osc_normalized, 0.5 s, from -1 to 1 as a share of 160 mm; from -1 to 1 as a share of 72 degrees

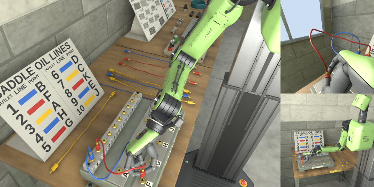R 502 -296 102, 51 34 -79, 61 -79 5, 3, tips 18 34 106, 19 58 108, 6 46 62, -10 44 55. Base. Camera 808 -187 706, -70 -28 -65, -39 92 3

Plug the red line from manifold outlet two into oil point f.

[-0.003, 0.010, -0.091, 0.021, 0.001, -0.015, 1.00, 0.000, 0.000, 0.000, 0.000, 0.000, 0.000, 0.000, 0.000, 0.000, 0.000, 0.000, 0.000, 0.000, 0.000, 0.000]
